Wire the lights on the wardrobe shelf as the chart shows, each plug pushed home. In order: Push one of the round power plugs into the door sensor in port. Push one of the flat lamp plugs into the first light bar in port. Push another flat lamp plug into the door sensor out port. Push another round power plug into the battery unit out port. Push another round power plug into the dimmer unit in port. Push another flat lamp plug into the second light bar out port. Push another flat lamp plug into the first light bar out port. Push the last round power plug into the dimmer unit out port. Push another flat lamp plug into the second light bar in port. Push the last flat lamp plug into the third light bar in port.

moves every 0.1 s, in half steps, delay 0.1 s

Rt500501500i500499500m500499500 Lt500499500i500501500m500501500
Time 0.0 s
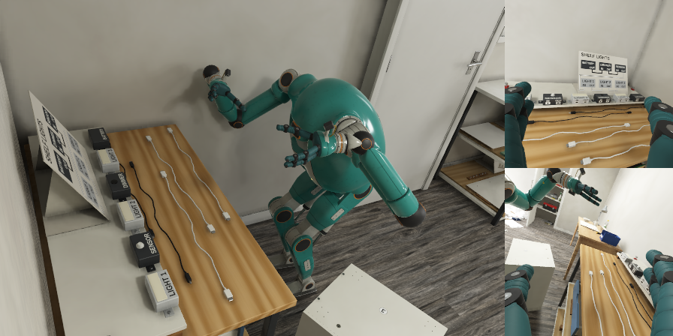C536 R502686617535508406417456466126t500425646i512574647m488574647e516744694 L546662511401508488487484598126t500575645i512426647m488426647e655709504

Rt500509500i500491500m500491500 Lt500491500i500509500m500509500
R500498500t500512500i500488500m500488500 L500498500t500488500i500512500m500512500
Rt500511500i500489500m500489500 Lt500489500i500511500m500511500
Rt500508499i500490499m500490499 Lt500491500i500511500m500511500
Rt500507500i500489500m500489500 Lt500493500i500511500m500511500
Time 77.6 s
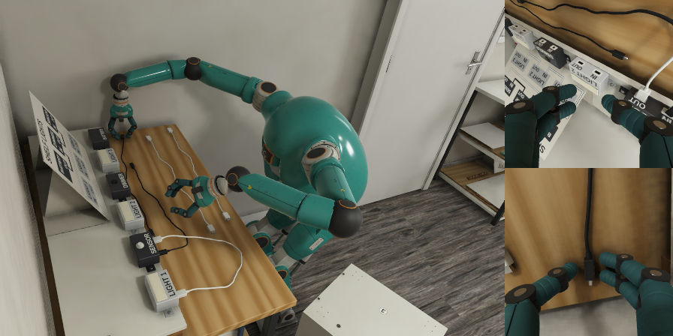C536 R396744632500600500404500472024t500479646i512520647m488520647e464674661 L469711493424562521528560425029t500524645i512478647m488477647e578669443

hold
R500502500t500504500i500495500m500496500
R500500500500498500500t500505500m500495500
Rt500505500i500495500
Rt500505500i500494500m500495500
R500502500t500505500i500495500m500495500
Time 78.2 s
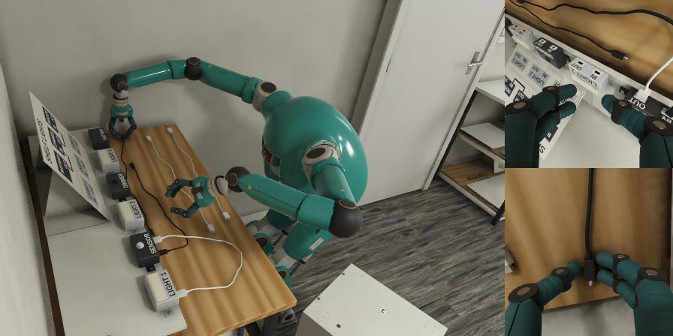C536 R397744631500600500404500471016t500483646i512516647m488516647e464674661 L469711493424562521528560425029t500524645i512478647m488477647e578669443

Rt500505500i500494500m500495500
Rt500505500i500494500m500495500
Rt500508496i500493497m500494497
Rt500526485i500480489m500481490
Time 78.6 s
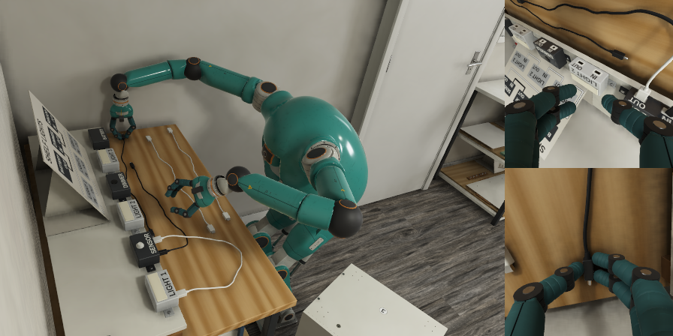C536 R397743631500600500404500471009t500486646i512512648m488512647e464674661 L469711493424562521528560425029t500524645i512478647m488477647e578669443

Rt500539471i500468480m500469481
Rt500542466i500465477m500466478
Rt500541468
Rt500540469
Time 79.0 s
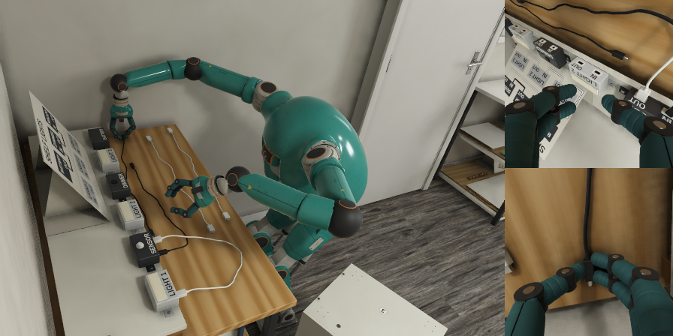C536 R397744631500600500404500471005t500489644i512511646m488511646e464674661 L469711493424562521528560425029t500524645i512478647m488477647e578669443

hold
R500498500
R500484500
R499468498500498500500
R500450496500490500500e501476497
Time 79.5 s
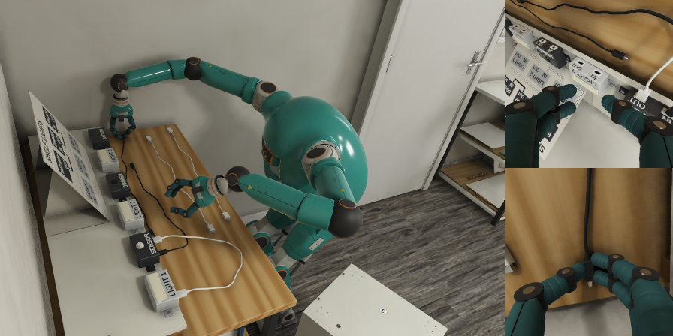C536 R397743631500600500404500471005t500489644i512511646m488511646e464674661 L469711493424562521528560425029t500524645i512478647m488477647e578669443

R503440490500478500500e504468494
R507448485500454500500
R509466479500430500500
R510476475501418502500
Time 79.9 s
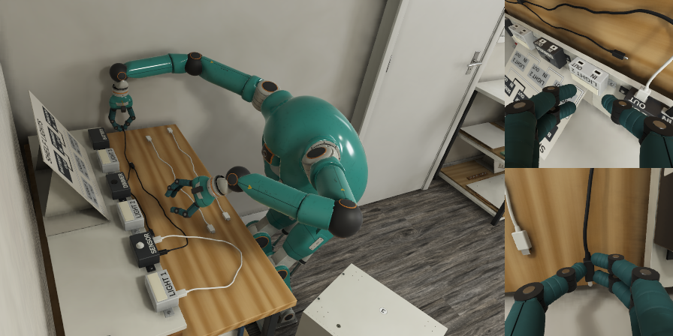C536 R397731629500600500412500453005t500489644i512511646m488511646e465668661 L469711493424562521528560425029t500524645i512478647m488477647e578668443

R510484470501414502500
R511490468500414500500e499496492
R511496468500416500500e502494493
R512498470500416500500e497500493
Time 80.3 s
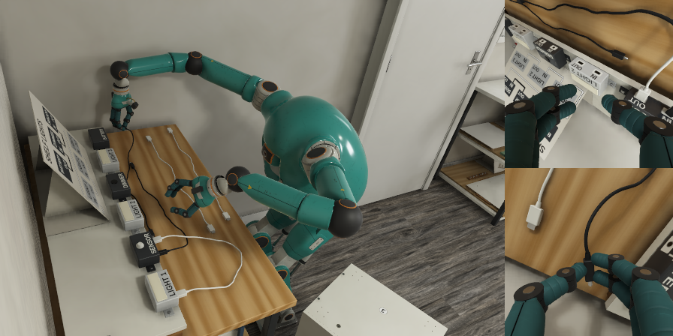C536 R400727623500600500457500410005t500489644i512511646m488511646e465667660 L469711493424562521528560425029t500524645i512478647m488477647e578668443

R511500468500414500500e496504491
R512502463498416501500e499500492
R512504457500424500500t500539470i500464477m500465478
R502506448501448502500
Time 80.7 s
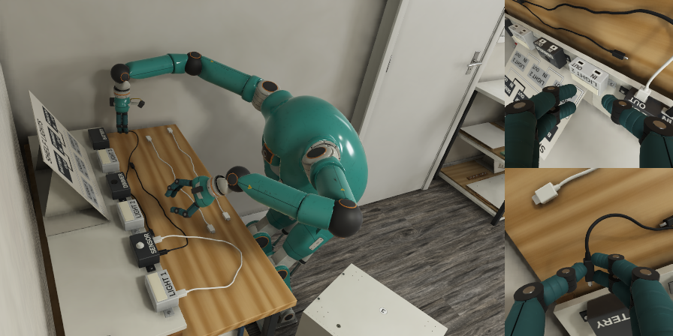C536 R402727616500600500520500402005t500489644i512511646m488511646e464667658 L469711493424562521528560425029t500524645i512478647m488477647e578668443

R491512443500476500500
R482514458500492500500
R478514476
R486508490
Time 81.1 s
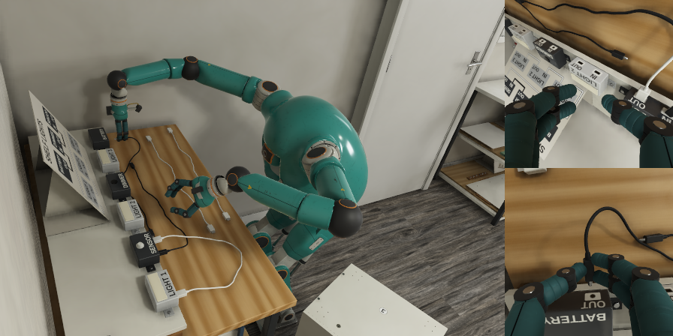C536 R401729605500600500544500410005t500489644i512511646m488511646e461670649 L469711493424562521528560425029t500524645i512478647m488477647e578668443

hold
hold
R493500498
R485502495
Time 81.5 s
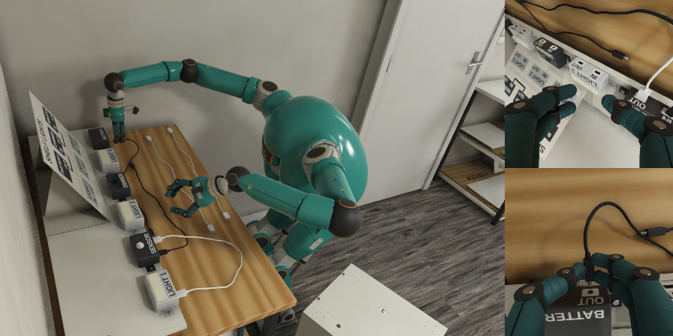C536 R399730604500600500544500410005t500489644i512511646m488511646e461671646 L469711493424562521528560425029t500524645i512478647m488477647e578668443

R485502493
R489500493
R490498495
R490500495498500501500
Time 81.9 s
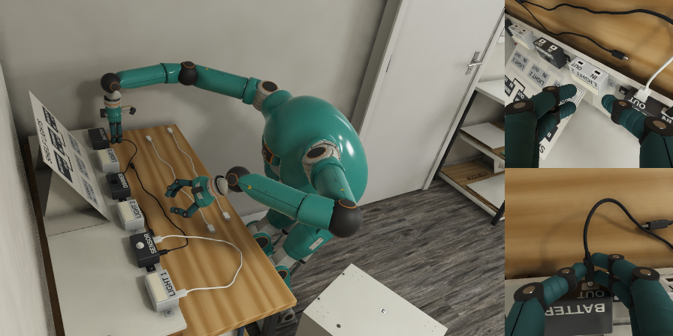C536 R396731603500600500544500410005t500489644i512511646m488511646e460672642 L469711493424562521528560425029t500524645i512478647m488477647e578668443

hold
hold
R488500496499500503500
R483500494498498505500
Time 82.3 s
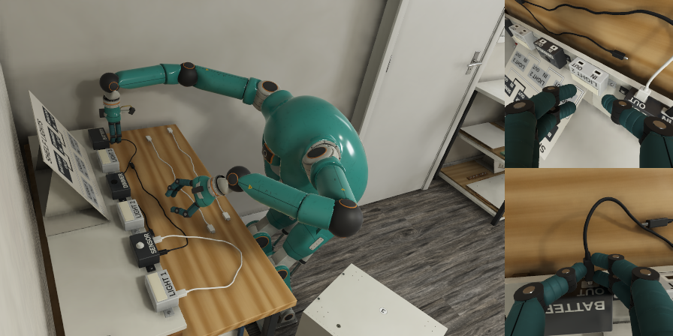C536 R396731602500600500544500410005t500489644i512511646m488511646e460672640 L469711493424562521528560425029t500524645i512478647m488477647e578668443

R482502492497496508500
R479502491497498508500t500540469i500465478m500466479
R482500492498498505500
R481500490496500506500
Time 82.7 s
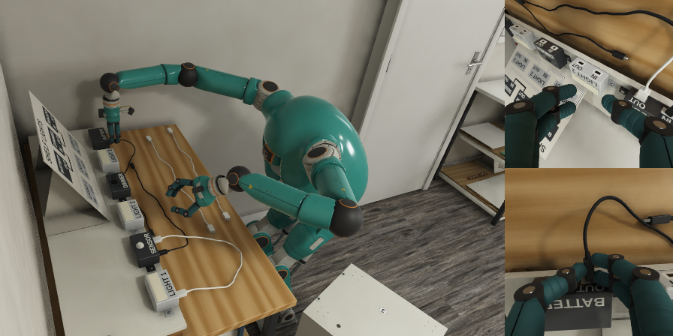C536 R394731602498600499546500411005t500489644i512511646m488511646e460673640 L469710493424562521528560425029t500524645i512478647m488477647e578668443

hold
R482500492
R489500493500504500500
R497500497501506497500
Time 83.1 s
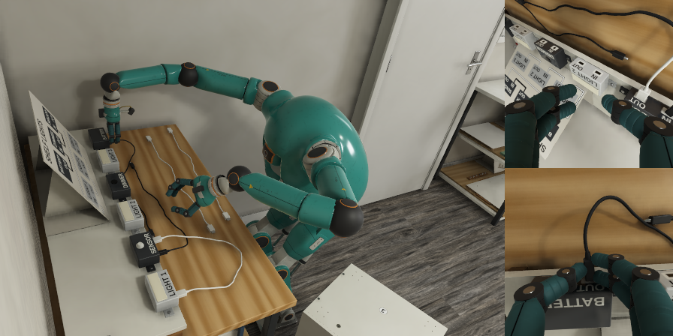C536 R394731602497600498547499412005t500489644i512511646m488511646e460673641 L469710493424562521528560425029t500524645i512478647m488477647e578668443

R499500498503506497500
R499498498501504497500
hold
R499500498
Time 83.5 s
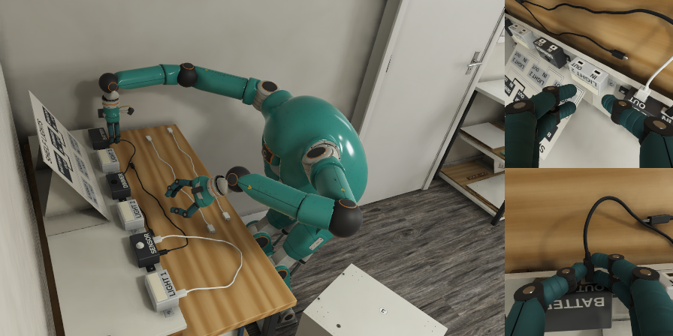C536 R395731602500600500545500411005t500489644i512511646m488511646e459672640 L469711493424562521528560425029t500524645i512478647m488477647e578668443

R499500498500502500500
hold
Rt500532479i500472485m500473486
Rt500512494i500490496m500490496
R500500500t500499500i500501500m500501500
Rt500498500i500502500m500502500
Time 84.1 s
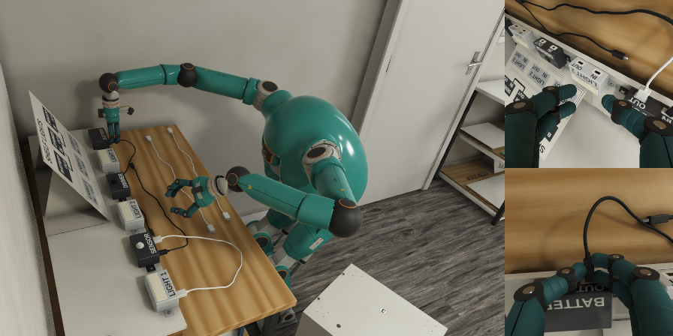C536 R395731602499600500544500410005t500489644i512511647m488511646e460672640 L469711493424562521528560425029t500524645i512478647m488477647e578668443

Rt500498500i500502500m500502500
hold
hold
Rm500501500
hold
hold
R500502500
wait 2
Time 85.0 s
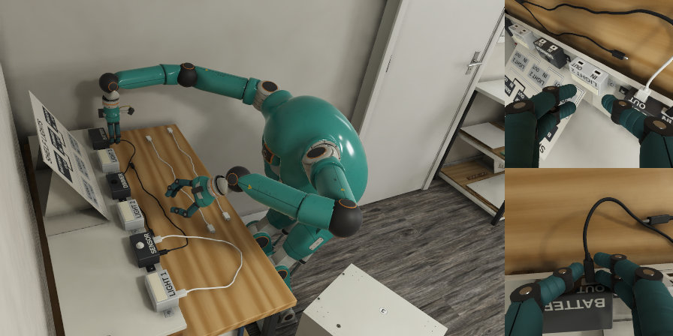C536 R395731602500600500544500410011t500486644i512514647m488514646e460672640 L469711493424562521528560425029t500524645i512478647m488477647e578668443

Rt500501501i500495499m500501500
Rt500502501
Ri500494500
Rt500507497i500494497m500494498
Rt500524487i500480490m500481492
Rt500536474i500469481m500470484
Rt500531479i500474485m500475487
Rt500533478i500471484m500473486
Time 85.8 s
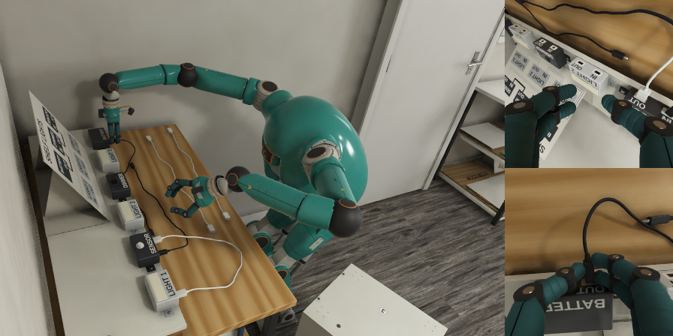C536 R395731602500600500544500410006t500489644i512511646m488512645e460673640 L469711493424562521528560425029t500524645i512478647m488477647e578668443

Rt500535474i500468481m500470483
Rt500538470i500465478m500467480
hold
hold
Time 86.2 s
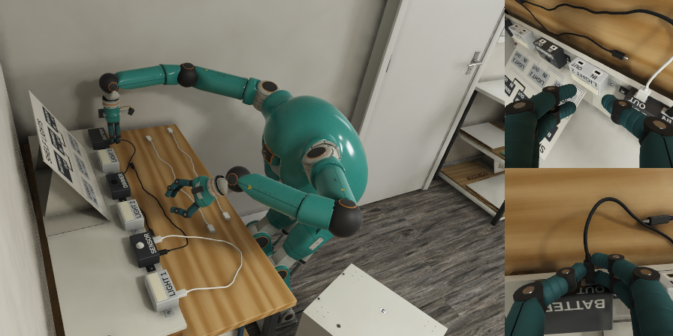C536 R395731602500600500544500410005t500489643i512511646m488512645e460673640 L469711493424562521528560425029t500524645i512478647m488477647e578668443

hold
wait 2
R495498498
R492498495
R487498494500500500500
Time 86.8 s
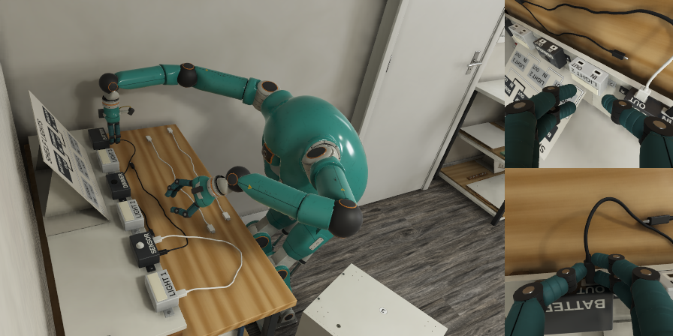C536 R395731602500600500544500410005t500490643i512511646m488512645e460673639 L469711493424562521528560425029t500524645i512478647m488477647e578668443

R485500493
R484500491
R482500492
R482500492
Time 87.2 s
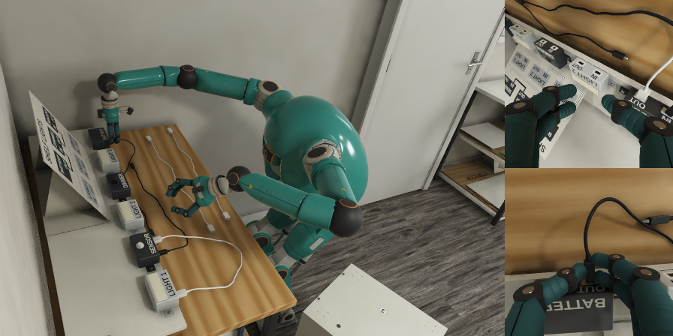C536 R395731602501600500544500410005t500490643i512511646m488512645e459673636 L469710493424562521528560425029t500524645i512478647m488477647e578668443

hold
R490500495
R497500499
R499500498
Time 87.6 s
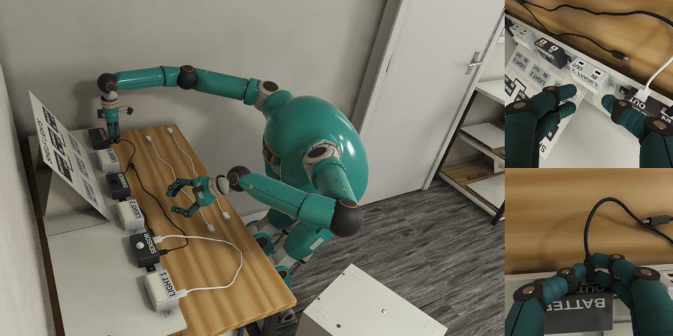C536 R395731602501600500544500410005t500490643i512511646m488512645e459673637 L469710493424562521528560425029t500524645i512478647m488477647e578668443

R499500498
hold
hold
Rt500530480i500472485m500474487 L507504512507494491500
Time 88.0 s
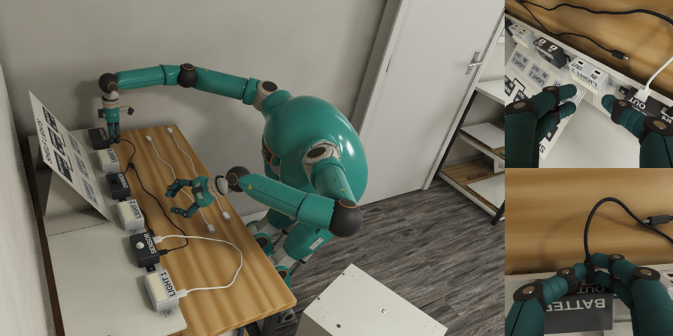C536 R395731602500600500544500410005t500490643i512511646m488512645e459673639 L469711493424562521528560425029t500524645i512478647m488477647e578668443

Rt500511494i500490496m500490496 L512510525514486480500t500492498i500506499m500506499
Rt500499500i500501500m500501500 L511510530520478469500t500498500i500502500m500503500
Rt500498500i500502500m500502500 L510508526525468459500t500490497i500508498m500508498
Rt500498500i500503500m500503500 L509506524528460451500t500502501i500499500m500499500
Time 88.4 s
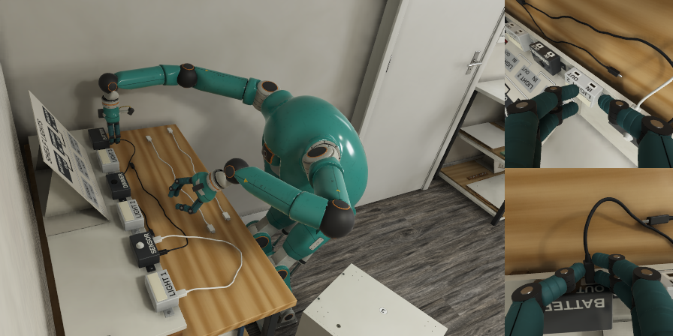C536 R395731602500600500544500410008t500487644i512512647m488513646e460673639 L472713498434572520548561438022t500520645i512481646m488481646e573669443

R500496500t500497500i500504500m500504500 L509508524529454446500
R503484501t500494501i500507500m500506501e504482505 L509510524524450444500i500497501m500497501
R507468502t500493502m500507501 L509510524520448445500
R522454496t500495502i500504500m500507501 L509510524514444448500
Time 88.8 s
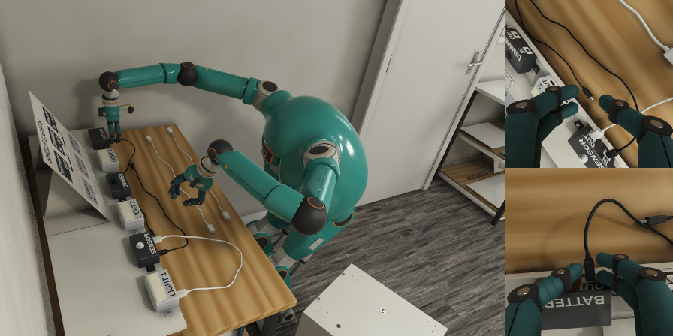C536 R395728602500600500544500410017t500483644i512517647m488517646e460671640 L474715503461591516587542473023t500521645i512480646m488480646e557671446

R537448486497500503500m500503500 L509514524510444447500
R544460475491500516500m500499500 L508514521504450454500
R545474466486500526500m500498500 L506512515500456461500
R547482461483500530500 L504512516498460467500e455488528
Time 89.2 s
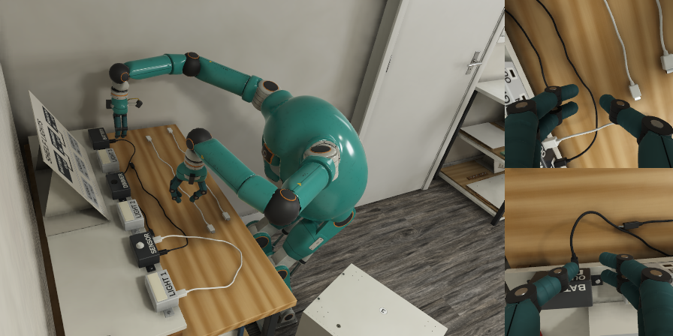C536 R403719598491600495544500410024t500479646i512520647m488521647e462665649 L477718508491599512599507512024t500521646i512480647m488480646e541672453

R549482454478500538500 L504518516496460467500
R553484452475500546500 L506522515494460468500
R556486451472500549500e532486563 L505530513493472477500
R559486448470498550500e526492546 L503536507496486489500
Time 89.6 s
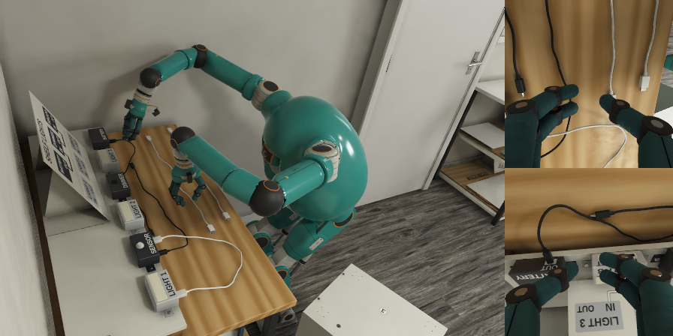C536 R412715588461590479544499410024t500479646i512520647m488520647e468662665 L479722511512599509590485541024t500521646i512480647m488480646e531671459

R561486445473498547500e512506527 L501528504499494496500
R558488448475498541500
R546486453482498530500 L500502500500500500500
R536488461491500516500
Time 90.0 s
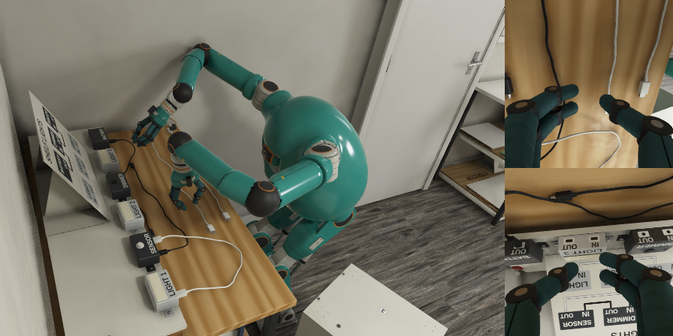C536 R424712576435566463546496412024t500479646i512520647m488520647e471662672 L479726512515598508588483545024t500521646i512480647m488480646e529673461

R522492474496500506500
hold
hold
hold
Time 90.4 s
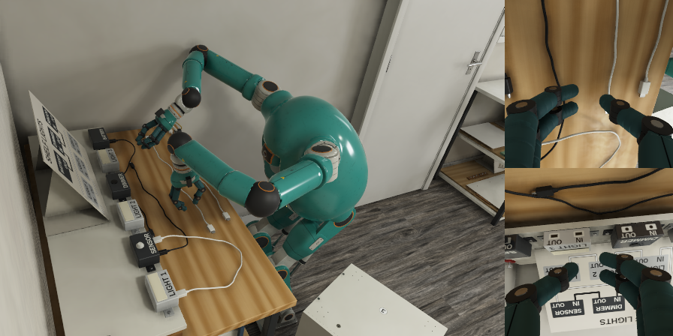C536 R428710571432561461547496412024t500479646i512520647m488520647e469663668 L479726512516598508588483545024t500521646i512480647m488480646e529673460

hold
R500500500 Lt500516500i500484500m500484500
Lt500536500i500469501m500469501
Lt500529502i500465501m500465501
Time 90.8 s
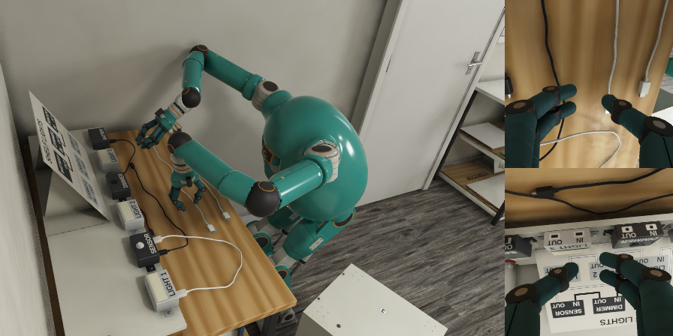C536 R428710571432562461547496412024t500479646i512520647m488520647e469663668 L479726512515598508588483545038t500528646i512474647m488473647e529673460

Lt500526500i500466498m500466498
Lt500524496i500466493m500466493
Lt500526494i500468490m500468490
Lt500522494i500475491m500475491
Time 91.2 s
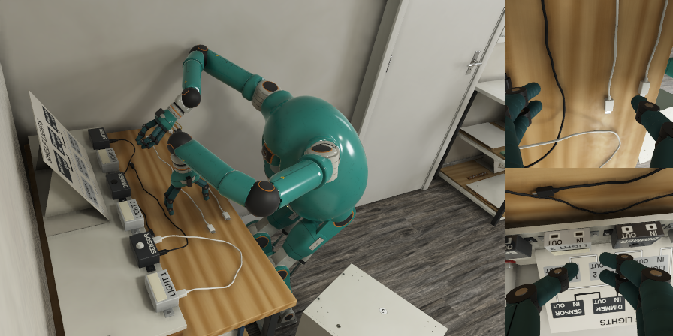C536 R428710571432562461547496412024t500479646i512520647m488520647e469663668 L479726512515598508588483545116t500564645i512431645m488431645e529673460

Lt500517494i500481492m500482492
Lt500514494i500486493m500486493
Lt500512494i500488494m500488494
Lt500512493i500489493m500490494
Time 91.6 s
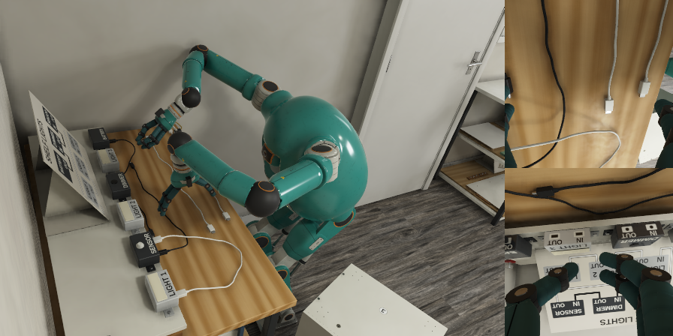C536 R428710571432562461547496412024t500479646i512520647m488520647e469663668 L479726512515598508588483545126t500587638i512407635m488407635e529673460

Lt500507495i500492494m500492494
L500504500
L496522500
L490544497499500503500
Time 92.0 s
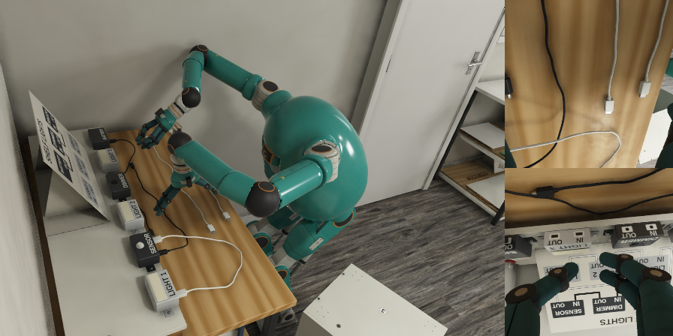C536 R428710571432562461547496412024t500479646i512520647m488520647e469663668 L479727512515599508588483545126t500595633i512397629m488397629e529673460

L479554491496498506500
L472554487497500508500
L471552485497500508500
L475546486497500508500
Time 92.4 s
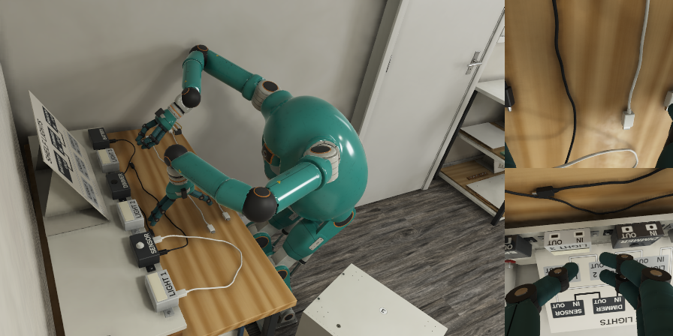C536 R428710571432562461547496412024t500479646i512520647m488520647e469663668 L474739510512599506588487545126t500595632i512397628m488397628e528678461

L481534488
L485524493
L490516495
L492512497
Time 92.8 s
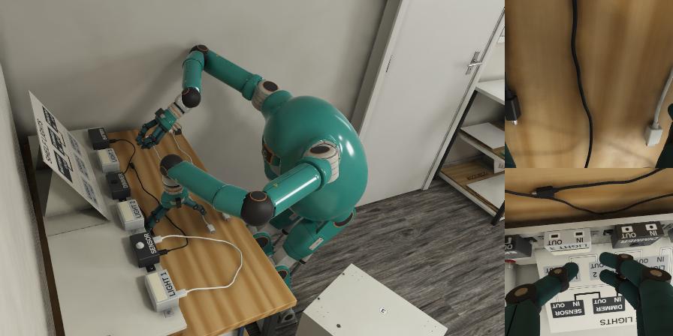C536 R428710571432562461547496412024t500479646i512520647m488520647e469663668 L470746507509599505589490545126t500595632i512397628m488397628e526682461

L495508498
L500504500
L503500501501500497500
L505496502
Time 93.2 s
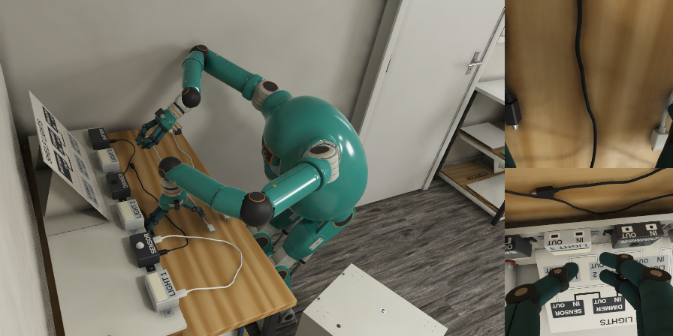C536 R428710571432562461547496412024t500479646i512520647m488520647e469663668 L470747507509599505589490545126t500595632i512397628m488397628e526683462

L506492504504500494500e495490504
L508488505507500489500
L511484507507500485500
L515482507510500481500
